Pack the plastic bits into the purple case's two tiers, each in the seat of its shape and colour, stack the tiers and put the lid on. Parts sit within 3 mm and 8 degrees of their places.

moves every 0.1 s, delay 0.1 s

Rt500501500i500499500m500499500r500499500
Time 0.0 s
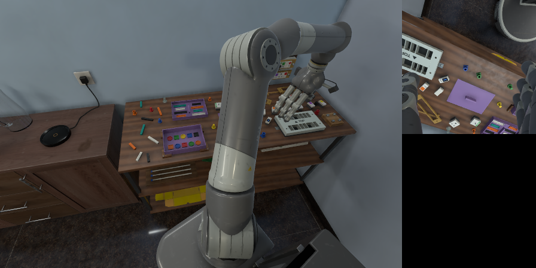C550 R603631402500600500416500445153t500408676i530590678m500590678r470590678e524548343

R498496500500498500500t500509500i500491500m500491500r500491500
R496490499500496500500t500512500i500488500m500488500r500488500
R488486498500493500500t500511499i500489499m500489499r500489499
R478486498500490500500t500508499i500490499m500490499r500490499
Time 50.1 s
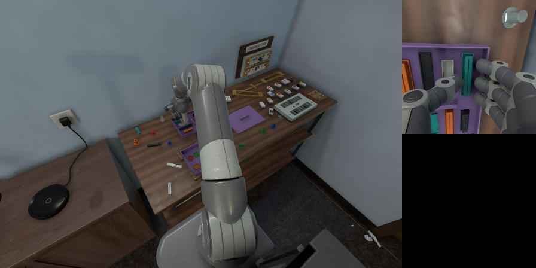C550 R468698455491598517451481585017t500479676i530519678m500519678r470519678e503577365

R495480493499503500500
R489477486498505499500t500498500i500502500m500502500r500502500
R481480476497506498500
R475486468496507498500
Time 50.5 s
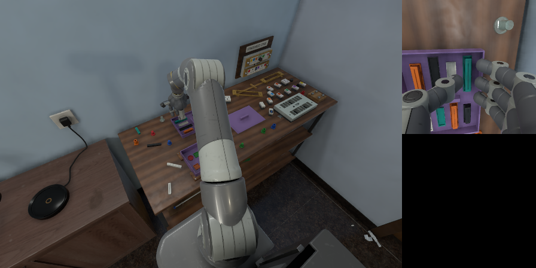C550 R463689449493599515456483588019t500478676i530520678m500520678r470520678e499569360

R471492462496508498500
R469496460496508498500
R468499458495508498500
R468501458495509498500
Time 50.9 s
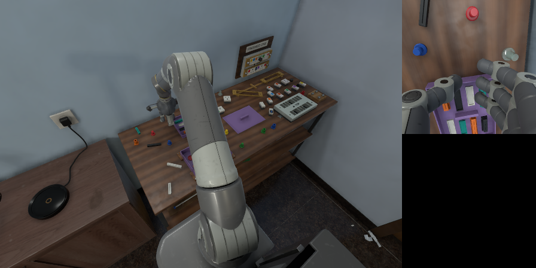C550 R450687431497599510467490594021t500477676i530521678m500521678r470521678e489562352

R468502459495509498500
R469505460495508499500
R473509464496507499500
R478512470496506499500
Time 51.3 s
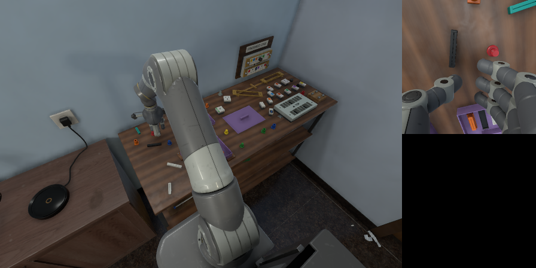C550 R436689414500600504479496598021t500477676i530521678m500521678r470521678e480560346

R485514480497505500500
R492515489498504500500
R497510496
hold
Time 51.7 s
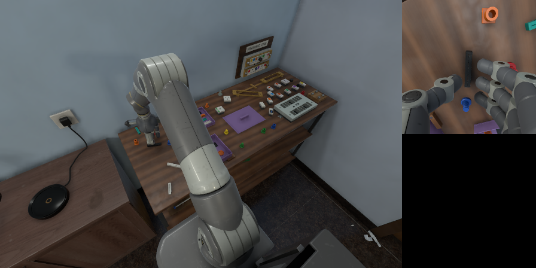C550 R432695408500600500485500599021t500477676i530521678m500521678r470521678e475562346

hold
hold
hold
R500510500
R500520500
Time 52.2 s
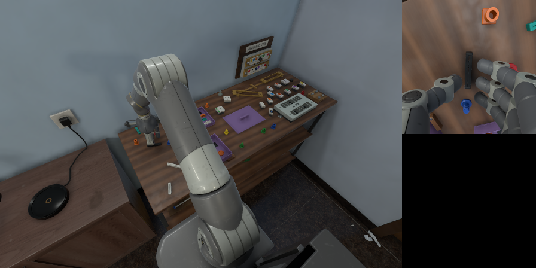C550 R432698408500600500485500599021t500477676i530521678m500521678r470521678e475563347

R500521500
R500516500
R500510500500500500500
R500507500
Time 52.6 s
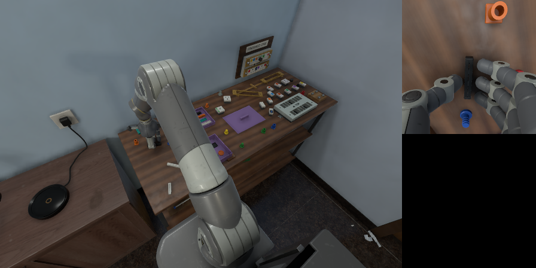C550 R432704408500600500485500599021t500477676i530521678m500521678r470521678e474567350

R500504500
Rt500504500i500496500m500496500r500496500
Ri500495500m500495500r500495500
hold
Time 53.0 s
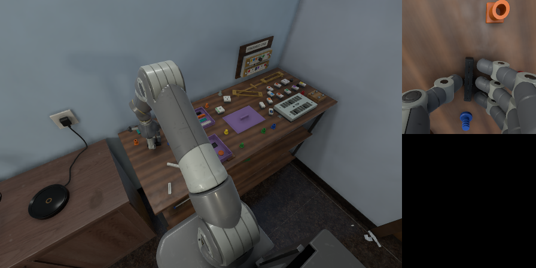C550 R431705408500600500485500599017t500478676i530519678m500519678r470519678e473568350

Rt500505500i500495500m500495500r500495500
Ri500495500m500495500r500495500
Rt500505500i500495500m500495500r500495500
Rt500500499i500495500m500495500r500495500
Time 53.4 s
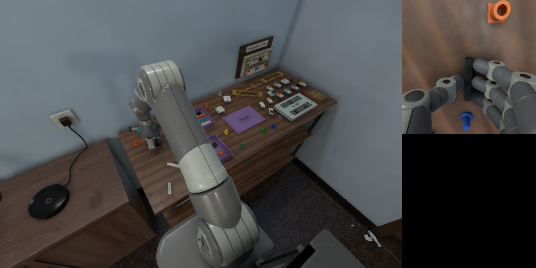C550 R431704408500600500485500599010t500480676i530513678m500513678r470514679e473568350

Rt500503499i500499499m500499499r500499499
Rt500507497i500498498m500498498r500498498
Rt500512496i500498498m500498498r500498498
Rm500497499r500497499
Rt500510497i500497499
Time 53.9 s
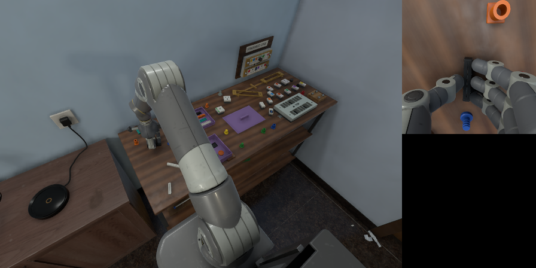C550 R431705408500600500485500599009t500481675i530513678m500513678r470513678e473568350

Ri500496499m500496499r500496499
hold
hold
R500500501
R500496501
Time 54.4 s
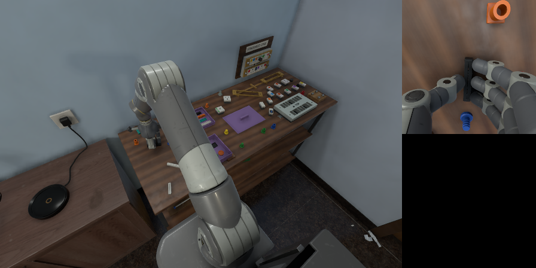C550 R431705408500600500485500599009t500481676i530513678m500513678r470513678e473568350

R501488501500499500500e507493499
R504480502500498500500
R513475509500496500500
R522474517499493500500
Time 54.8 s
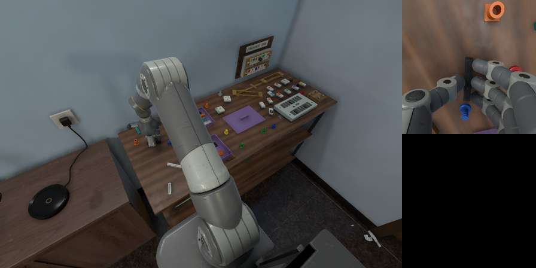C550 R434697410500600500482500598009t500482676i530513678m500513678r470513678e478563349

R532480526498491500500
R539487531498491500500
R543494533498491499500
R543498533499491499500
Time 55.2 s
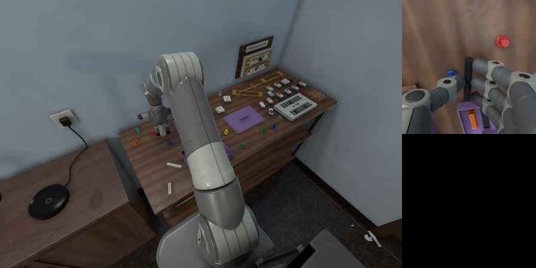C550 R450691422501600497468503595009t500482676i530513678m500513678r470513678e488564353

R543501533499491500500
R543502533499491500500
R539504530499492499500
R532508524499493499500
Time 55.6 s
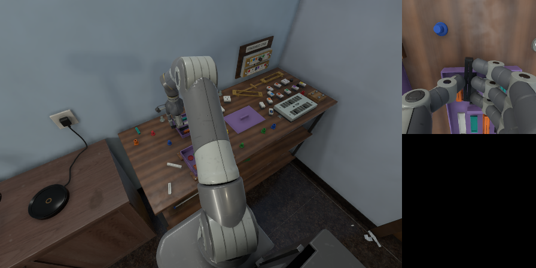C550 R469691436502600496456505590009t500482676i530513678m500513678r470513678e497570360

R521512516500494499500
R513513510500496499500
R506508505
hold
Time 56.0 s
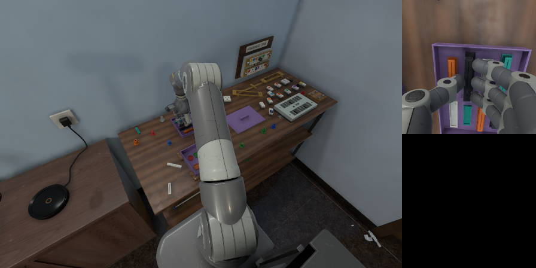C550 R476696441503600495450506587009t500482676i530513678m500513678r470513678e500576364

R500499500501500500500
hold
hold
R499505500
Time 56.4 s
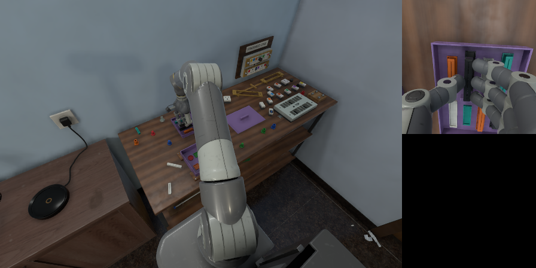C550 R476696441503600496450505587009t500482676i530513678m500513678r470513678e500576364

R499510500501499501500
R500513500
R500512500
R500509500
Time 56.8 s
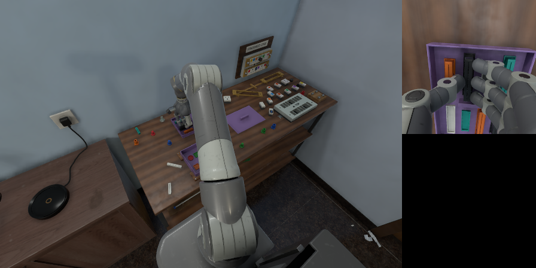C550 R475701441502600496449504586009t500482676i530513678m500513678r470513678e500578365

R500506500
R500503500
Rt500506498i500497499m500496499r500496499
Rt500502499i500499499m500499499r500499499
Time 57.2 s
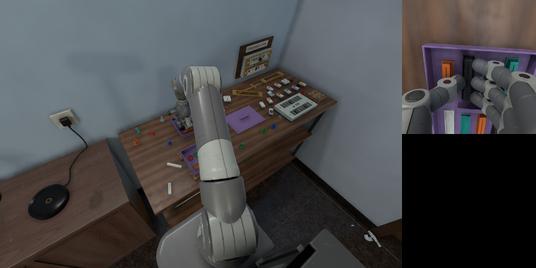C550 R475703441502600496449504586009t500481676i530513678m500513678r470513678e500579365

Rt500499500i500501500m500501500r500501500
R500499500t500498500i500502500m500502500r500502500
R500497500t500497500i500503500m500504500r500504500
R500495499t500497500i500503500m500503500r500503500
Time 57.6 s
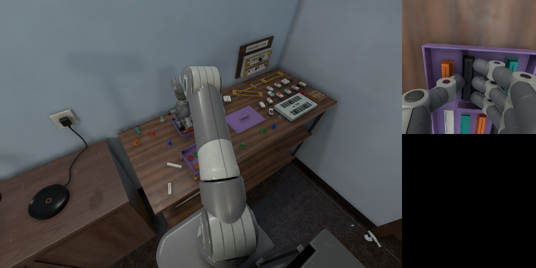C550 R475702441502600496449504586013t500480676i530516678m500516678r470515678e500579365

R500494499i500503500m500503500r500503500
R500495500t500499500i500503500m500503500r500503500
Rt500501500m500502500
Rt500501500
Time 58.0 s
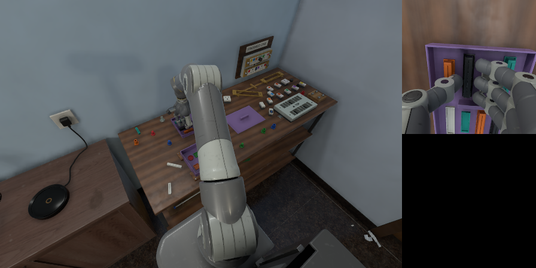C550 R475700441502600496449504586018t500478676i530519678m500519678r470519678e500578365

hold
R500499500
R500494500
R500488499500498500500
R500484496500491500500
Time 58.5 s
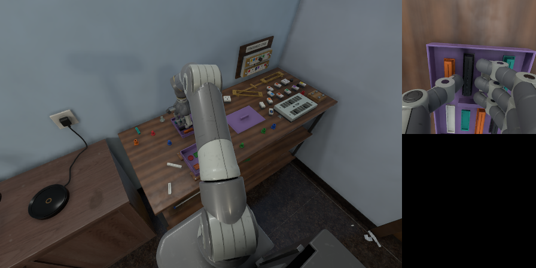C550 R475698441502600496449504586018t500479676i530519678m500519678r470520678e500576364

R499482493500485500500t500498500i500502500m500502500r500501500
R497482486500479500500
R496485478500475500500
R495488473500473500500r500501500
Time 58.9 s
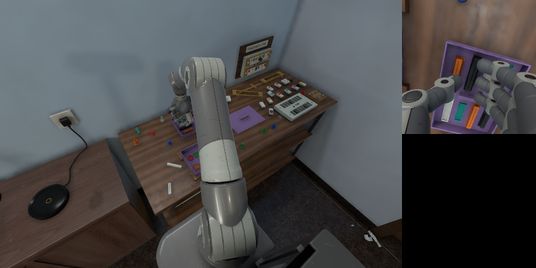C550 R474690435503600498425504566021t500477676i530521678m500521678r470520678e502567359

R495491470500472501500
R495494469500472501500e512480486
R495496468500472500500e511482487
R495498468499471500500
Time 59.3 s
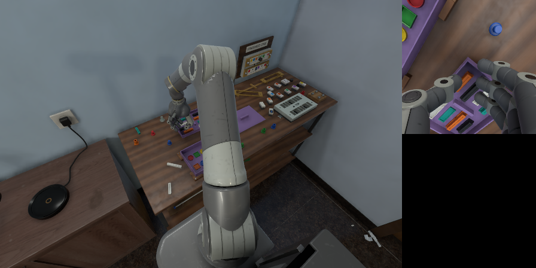C550 R472687422503600500404503529021t500477676i530521678m500521678r470521678e506558353

R494499468499471500500
R495500468499472501500
R495499468500472501500
R495500468500472500500
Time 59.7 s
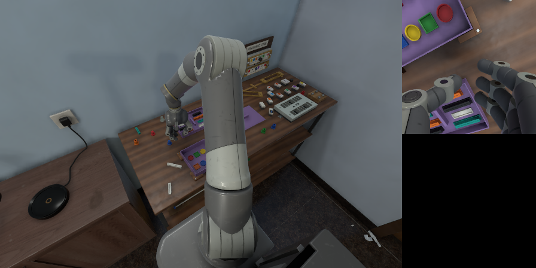C550 R469687407502600501401502485021t500477676i530521678m500521678r470521678e510551347

R494500468499471500500
R495501469499472500500
R496501469499472501500
R495502468499472501500
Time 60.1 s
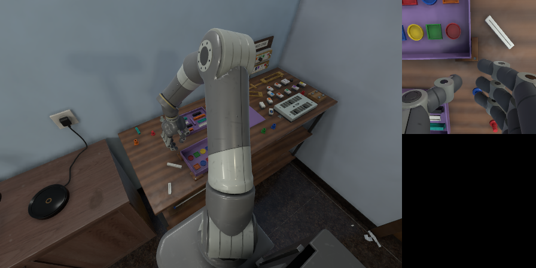C550 R467687392501600501421501439021t500477676i530521678m500521678r470521678e512547342

R495503469499472500500
R495505470499471500500
R495507470499472500500
R496509474499475500500
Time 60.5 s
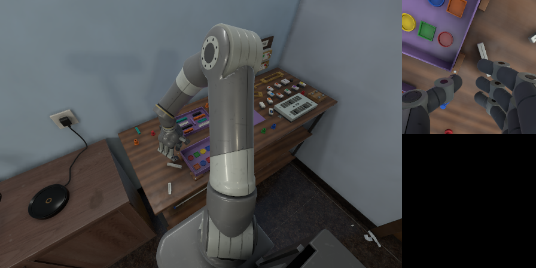C550 R465690380500600501449501414021t500477676i530521678m500521678r470521678e513544340

R497511479499478500500
R498512487499483501500
R498511494500488501500
R500507497500494500500
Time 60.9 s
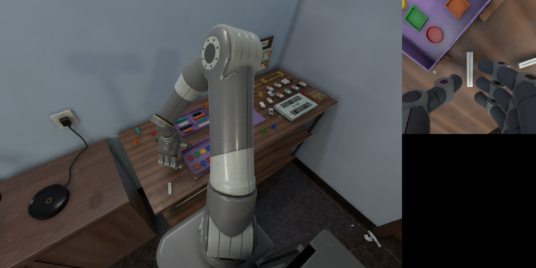C550 R464695374500600500474500403021t500477676i530521678m500521678r470521678e513546342

R500502499
hold
hold
R500511500
R500520500
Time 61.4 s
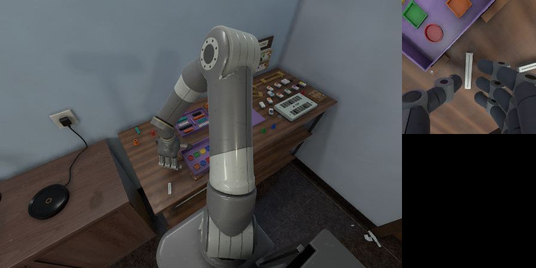C550 R464695374500600500476500403021t500477676i530521678m500521678r470521678e512547343

R500521500
R500515500
R501510499
R500507500
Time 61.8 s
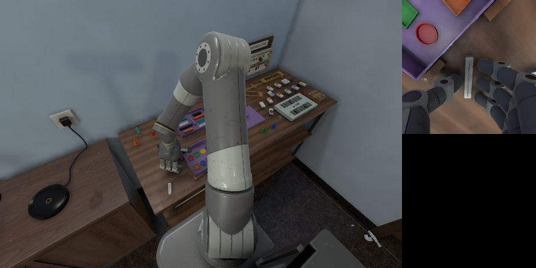C550 R464704373500600500475500403021t500477676i530521678m500521678r470521678e509551347

hold
R500502500
hold
Rt500504500i500495500m500495500r500495500
hold
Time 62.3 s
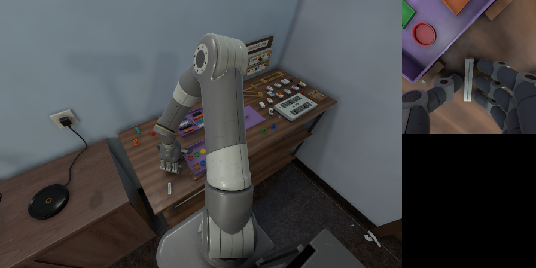C550 R464705374500600500475500403021t500477676i530521678m500521678r470521678e509552348

hold
Rt500505500i500495500m500495500r500495500
Ri500495500m500495500r500495500
Rt500505500i500495500m500495500r500495500
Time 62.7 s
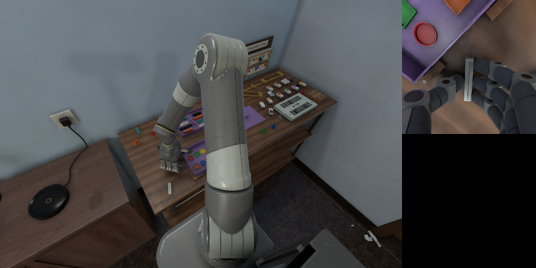C550 R464705374500600501475501403011t500480676i530515678m500515678r470515678e509551347

Rt500499500i500498500m500495500r500498500
Rt500504498i500499499m500499499r500499499
Rt500508497i500497498m500498498r500497498
Rt500511496i500496498m500497498r500496498
hold
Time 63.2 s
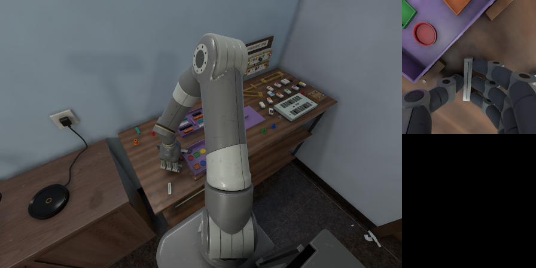C550 R464705374500600501476501403010t500481676i530513678m500514678r470513678e509551347

Rm500496499
hold
hold
R500500498
R500497498
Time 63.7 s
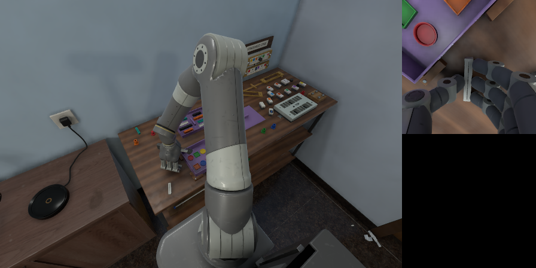C550 R464705374500600501476501403009t500482675i530513678m500513678r470513678e509551347

R500490500499503500500
R501483502500507500500
R504479507501513500500
R506477512501519500500
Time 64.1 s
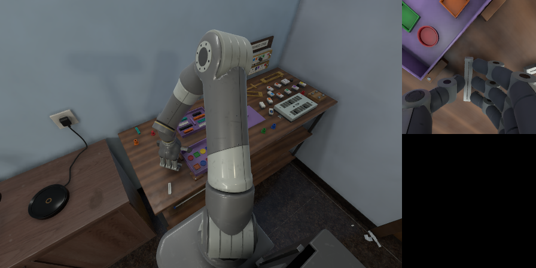C550 R464698375500600501465501406009t500482675i530514678m500514678r470513678e511547343

R510478520501524499500
R515482527501527499500
R516487531501528499500
R517491533501528498500
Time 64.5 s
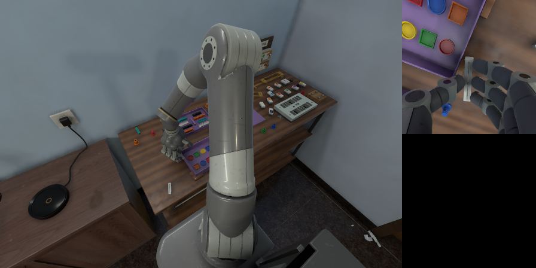C550 R470690386502600502431503427009t500482675i530514678m500514678r470513678e513544340

R518494534501527498500e502505506
R518496534502527498500e502507508
R518497533502527498500
R517498534501527498500
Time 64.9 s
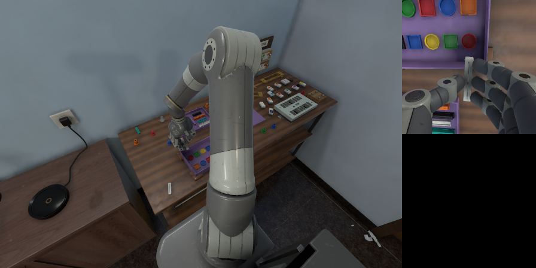C550 R478688400506600502408506462009t500482675i530514678m500514678r470513678e514547343

R517499534501527498500
R518500534501527498500
R518500534500528498500
R518500534500527498500
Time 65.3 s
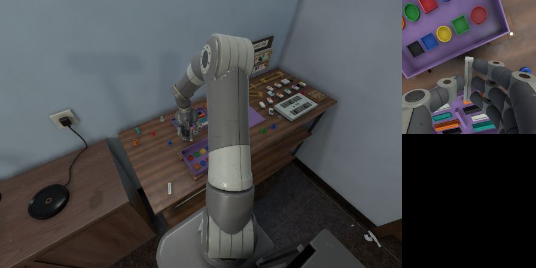C550 R486687415509600499400509504009t500482675i530514678m500514678r470513678e512553349

R517501534500527498500
R518501534500527498500
R518501534500527498500
R518502534500527498500
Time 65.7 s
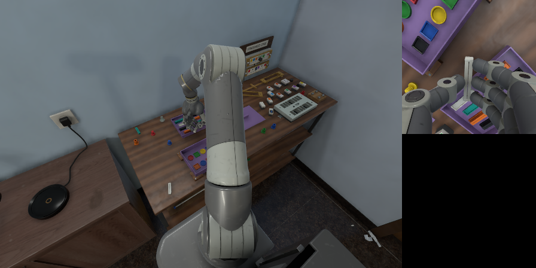C550 R495688430510599494411512544009t500482675i530514678m500514678r470513678e511563357

R518504534500527498500
R518506533500527498500
R516509529500524499500
R513512524500521499500
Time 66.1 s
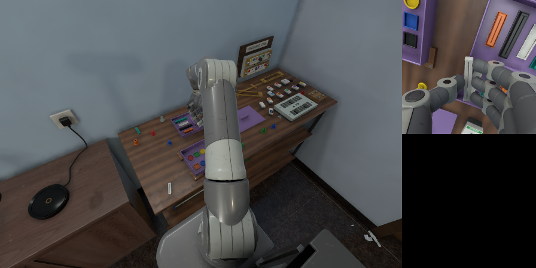C550 R502690444509599489436515575009t500482675i530514678m500514678r470513678e510577365

R509513516500516499500
R504512508500511499500
R502507503500506500500
hold
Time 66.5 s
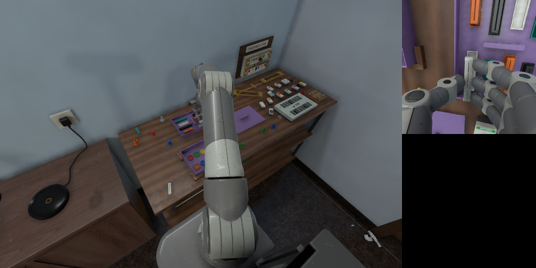C550 R505695449508599486451516586009t500482675i530514678m500514678r470513678e510586369

hold
hold
R500506500501500500500
R500511500
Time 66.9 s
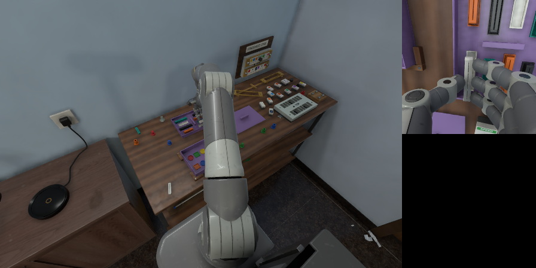C550 R505697449508599487451515586009t500482675i530514678m500514678r470513678e510586369

R500513500
R499512500501500501500
R499509500
R500506500
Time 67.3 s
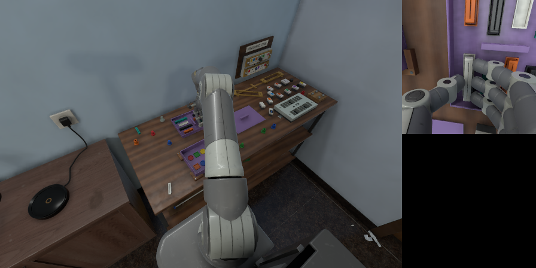C550 R505701449507599488451514586009t500482675i530514678m500514678r470513678e511588370

R500504500
Rt500507498i500497499r500497499
Rt500502500i500499500m500499500r500499500
Rt500499500i500501500m500501500r500501500
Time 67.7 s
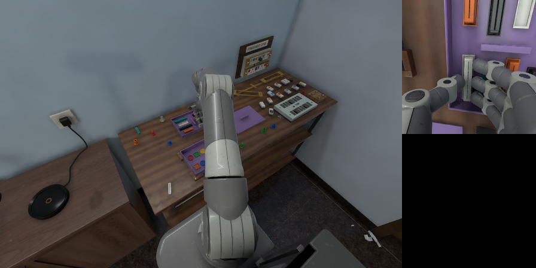C550 R505702449507599488451514586009t500482676i530514678m500514678r470514678e511589370

R500499499t500498500i500502500m500502500r500502500
R501498499t500496500i500504500m500504500r500503500
R501495500t500497500i500503500m500503500
R500493500t500497500
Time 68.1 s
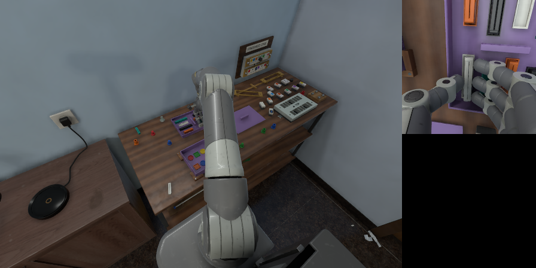C550 R505701449507599488451514586015t500479676i530517678m500517678r470517678e511588370

R500495500i500502500m500502500r500503500
Rt500501500i500502500m500502500
Rt500501500
hold
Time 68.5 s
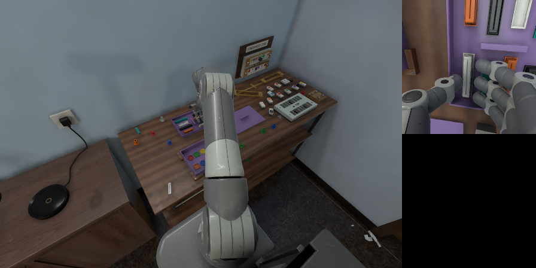C550 R505700449507599488451514586017t500479676i530519678m500519678r470519678e511587370

R500498500
R500493500500499500500
R499486499
R497480493500496500500t500499500
R494476485501492500500t500498500i500502500m500502500r500502500
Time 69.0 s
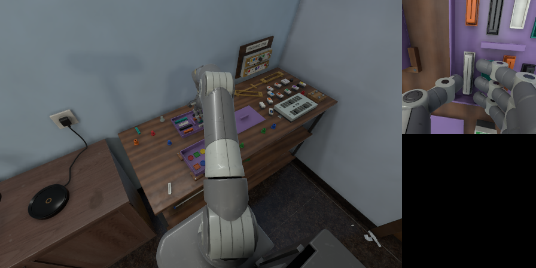C550 R504696448507599488450514585017t500479676i530519678m500519678r470519678e511582368

R489478473501489500500
R485483462501488501500e503457477
R482489455501487501500
R481493453501486501500
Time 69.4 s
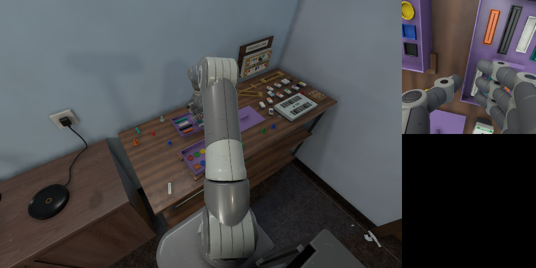C550 R499688435508599492436511576021t500477676i530521678m500521678r470521678e511564358

R480497451500486501500
R480499451500486501500
R481499451500486502500
R481499451500486502500
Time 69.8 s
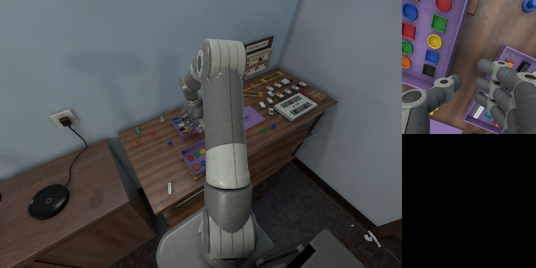C550 R490686414508600495421509560021t500477676i530521678m500521678r470521678e510550346

R481500451500486501500
R480500451500486501500
R480500452500486502500
R481500452500486502500
